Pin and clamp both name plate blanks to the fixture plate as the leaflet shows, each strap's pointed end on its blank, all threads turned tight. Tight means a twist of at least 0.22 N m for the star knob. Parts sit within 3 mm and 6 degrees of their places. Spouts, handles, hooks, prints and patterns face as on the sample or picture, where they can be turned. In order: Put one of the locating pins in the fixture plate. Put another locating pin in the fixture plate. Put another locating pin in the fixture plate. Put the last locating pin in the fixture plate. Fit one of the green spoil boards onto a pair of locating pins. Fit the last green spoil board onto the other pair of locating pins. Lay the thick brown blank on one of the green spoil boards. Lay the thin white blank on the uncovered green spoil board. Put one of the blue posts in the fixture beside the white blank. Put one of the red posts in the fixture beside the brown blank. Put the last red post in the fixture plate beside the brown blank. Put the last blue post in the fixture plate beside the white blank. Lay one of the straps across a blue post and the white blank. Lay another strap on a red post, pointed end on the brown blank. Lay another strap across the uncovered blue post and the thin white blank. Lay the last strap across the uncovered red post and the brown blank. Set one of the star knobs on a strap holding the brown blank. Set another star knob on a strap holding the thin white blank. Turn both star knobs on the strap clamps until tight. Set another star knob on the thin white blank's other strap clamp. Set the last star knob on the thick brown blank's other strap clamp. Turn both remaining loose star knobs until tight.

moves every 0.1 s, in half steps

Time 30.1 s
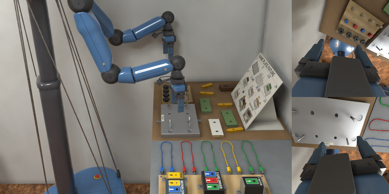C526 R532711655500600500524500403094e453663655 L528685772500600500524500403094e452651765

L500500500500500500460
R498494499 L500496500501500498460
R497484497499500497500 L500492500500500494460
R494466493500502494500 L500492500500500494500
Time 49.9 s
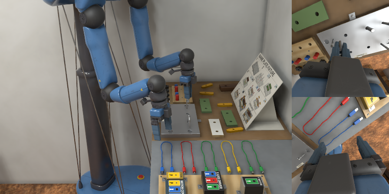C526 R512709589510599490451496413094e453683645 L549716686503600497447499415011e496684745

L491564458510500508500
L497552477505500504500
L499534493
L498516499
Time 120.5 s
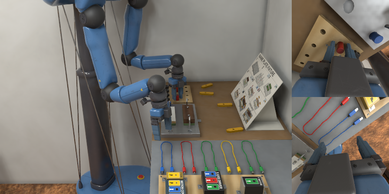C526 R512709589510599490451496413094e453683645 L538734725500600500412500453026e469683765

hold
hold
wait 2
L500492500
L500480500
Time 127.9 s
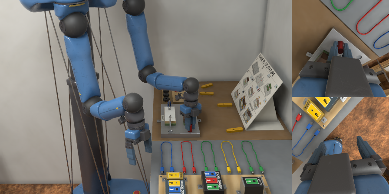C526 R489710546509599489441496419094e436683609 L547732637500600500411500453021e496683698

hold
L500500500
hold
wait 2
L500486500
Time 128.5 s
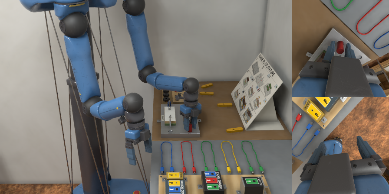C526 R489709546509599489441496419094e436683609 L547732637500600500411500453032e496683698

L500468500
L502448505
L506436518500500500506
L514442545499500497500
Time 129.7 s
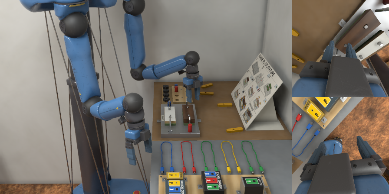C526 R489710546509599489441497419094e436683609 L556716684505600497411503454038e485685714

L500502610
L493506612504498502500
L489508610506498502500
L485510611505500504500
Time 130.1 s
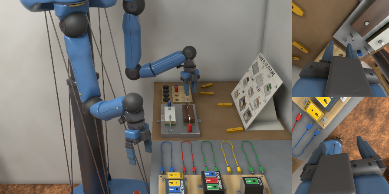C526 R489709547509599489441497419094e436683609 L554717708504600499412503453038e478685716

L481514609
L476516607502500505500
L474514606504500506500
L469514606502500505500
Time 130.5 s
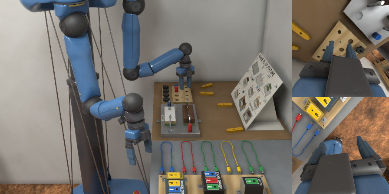C526 R489709546509599489441497419094e436683609 L549720731500600500412500453038e475685713

L464516604
L462516597
L464514587
L473510565
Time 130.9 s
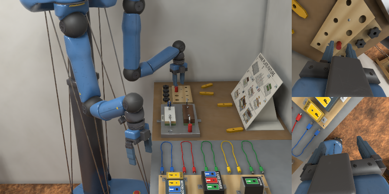C526 R489709546509599489441497419094e436683609 L541723751500600499412500453038e475685711

L483506541
L492504518
L498502506
hold
hold
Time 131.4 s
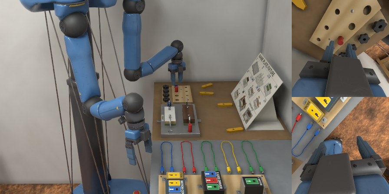C526 R489709546509599489441496419094e436683609 L539723754500600500412500453038e476685711

L500512500
L497524501
L497538501
L500546500
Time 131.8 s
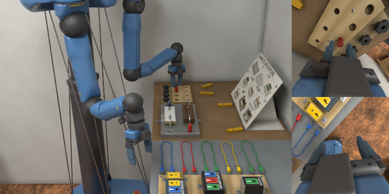C526 R489709546509599489441496419094e436683609 L539728755500600500412500453038e475685710

L500538500
L500524500
L500512500
hold
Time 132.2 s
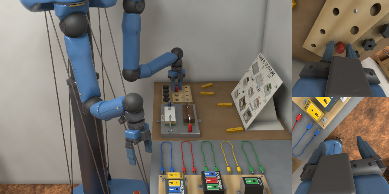C526 R489709546509599489441496419094e436683609 L539734754500600500412500453038e474685709

hold
L500498500501500498470
L500500500
L500500500500500500500
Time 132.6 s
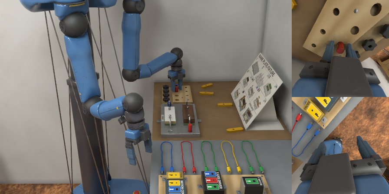C526 R489709546509599489441496419094e436683609 L539734754500600500412500453031e474685709

hold
hold
hold
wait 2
L500486500
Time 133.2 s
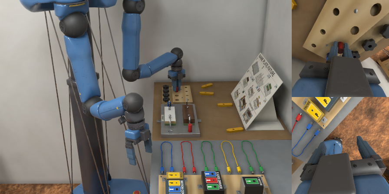C526 R489709546509599489441496419094e436683609 L539734754500600500412500453018e474685709

L501472498
L507464483
L514462460
L524470432
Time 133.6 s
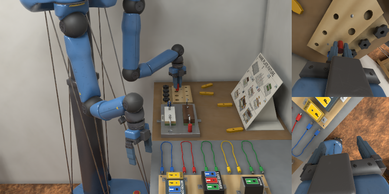C526 R489709547509599489441496419094e436683609 L541727750500600501412500453018e474685710

L529480408
L527490397
L524494393
L519496391
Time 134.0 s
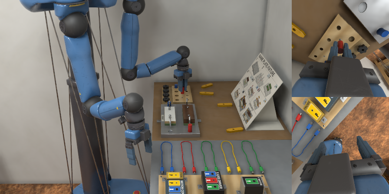C526 R489710546509599489441496419094e436683609 L547724729500600501412501453018e471685713

L514500393
L510506402
L506512416
L503518445
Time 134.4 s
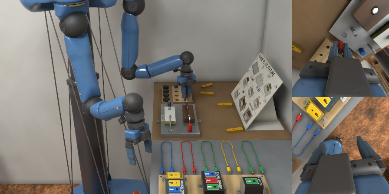C526 R489709546509599489441496419094e436683609 L549725708500600501412501453018e472685716

L501522477
L500516494
L500506500500500500500
hold
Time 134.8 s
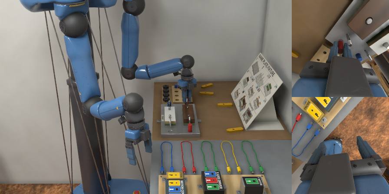C526 R489709546509599489441496419094e436683609 L550729705500600500412500453018e472685717

hold
hold
L500502500
L500506500
L498510499
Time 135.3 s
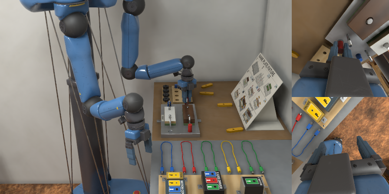C526 R489709546509599489441496419094e436683609 L550729704500600500412500453018e472685717

L497510501
L499508502
L500508500
L500508500
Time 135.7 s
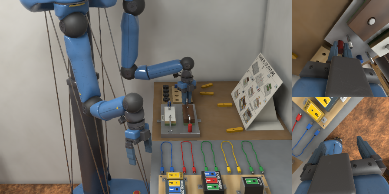C526 R489709546509599489441496419094e436683609 L549731705500600500412500453018e471685717

L500508500500500500514
hold
hold
hold
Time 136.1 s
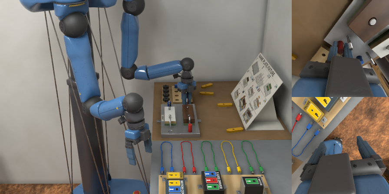C526 R489709546509599489441496419094e436683609 L549732705500600500412500453028e471685717

hold
hold
L500498500
hold
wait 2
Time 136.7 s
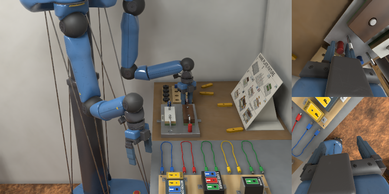C526 R489709546509599489441496419094e436683609 L549732705500600500412500453032e471685717

L500488500
L500474500
L499462502
L501460509500500500506
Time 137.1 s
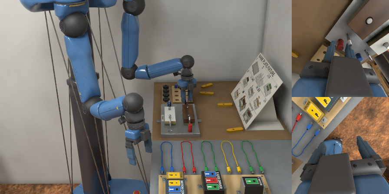C526 R489709546509599489441496419094e436683609 L549727705500600500412500453032e472685717

L502468533
L502480557
L501492581
L499502597
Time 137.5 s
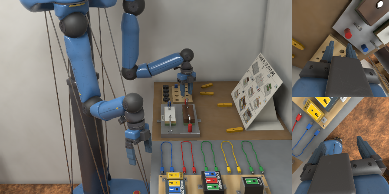C526 R489710546509599489441497419094e436683609 L550723716500600500412500453038e473685715

L497506602
L492508603
L489508601
L484508602
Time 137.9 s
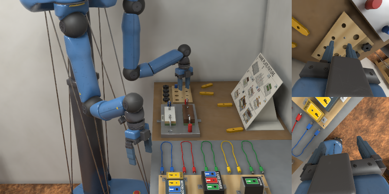C526 R489709546509599489441497419094e436683609 L548724739500600500412500453038e475685712

L479508599
L477506599
L475506593
L475506583
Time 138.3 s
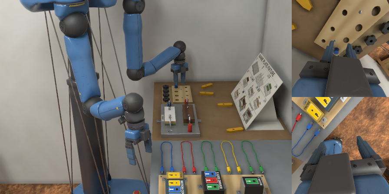C526 R489709546509599489441497419094e436683609 L543726760500600500412500453038e480685714

L479506561
L487504536
L493500517
hold
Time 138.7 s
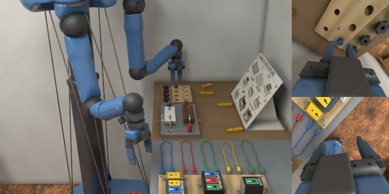C526 R489709547509599489441496419094e436683609 L540726769500600500412500453038e483686716

L500500500500500500500
hold
L500502500
L500510500
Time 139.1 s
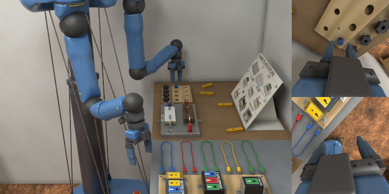C526 R489709546509599489441496419094e436683609 L540727769500600500412500453038e483686716

L498520499
L498530499
L500536500
L500532500
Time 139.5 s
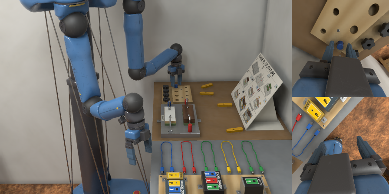C526 R489709546509599489441496419094e436683609 L540734769500600500412500453038e482686715

L500520500
L500508500
L500502500
hold
L500500500500500500470
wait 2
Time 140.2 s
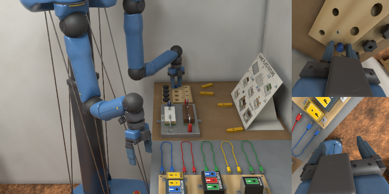C526 R489709546509599489441496419094e436683609 L540736769500600500412500453038e482686714

hold
hold
hold
hold
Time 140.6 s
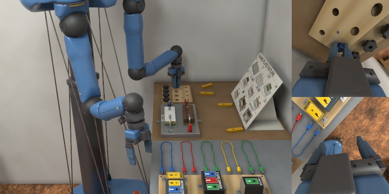C526 R489709546509599489441496419094e436683609 L540736769500600500412500453018e482686715

hold
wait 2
L500488500
L501474498
L506466485
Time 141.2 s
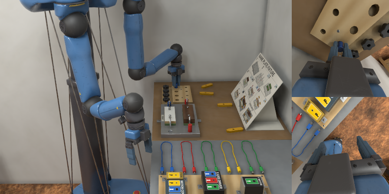C526 R489709547509599489441496419094e436683609 L540732768500600500412500453018e482686715

L511462468
L518464440
L525468417
L524472404
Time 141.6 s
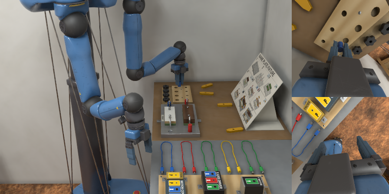C526 R489709546509599489441496419094e436683609 L545725754500600501412500453018e479685713

L521476401
L518478399
L514478398
L510478396497500497500
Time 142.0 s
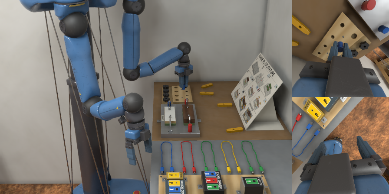C526 R489709546509599489441496419094e436683609 L548719732501600501412501453018e475685713

L508480397499500493500
L504480396497500492500
L500480394497500492500
L495482396496500494500
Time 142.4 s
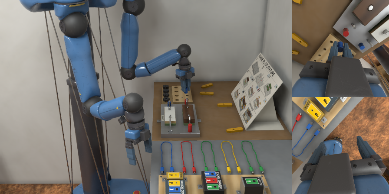C526 R489709546509599489441496419094e436683609 L549715709506600500412506453018e471685716

L491488395493500495500
L487494395
L482498395496500500500
L476502395495500502500
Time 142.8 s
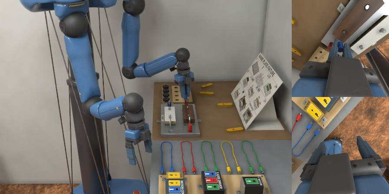C526 R489709547509599489441496419094e436683609 L546714686508600498412506453018e473685719

L472504395
L468504398497502503500
L466506399496502505500
L461506400496500505500
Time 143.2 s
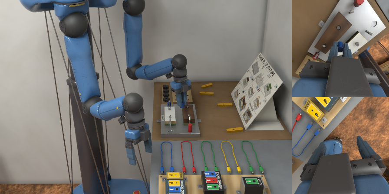C526 R489709546509599489441496419094e436683609 L538715664506600496411503454018e479685717

L455506404
L452506407500500504500
L448510410502500505500
L450518421504500506500
